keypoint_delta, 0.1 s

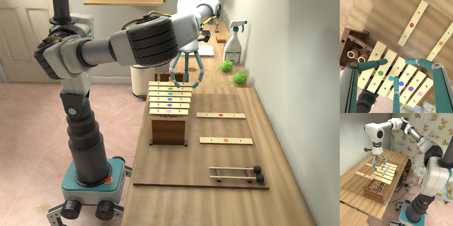R 66 516 947, 0 100 3, -4 3 -100, 55, tips 0 -34 199, 29 17 199, -29 17 199. Base. Camera 699, 0 57 82, 100 0 0

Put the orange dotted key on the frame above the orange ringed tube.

R543516453501502501500500492t500499500i500500500m500500500 B500500500
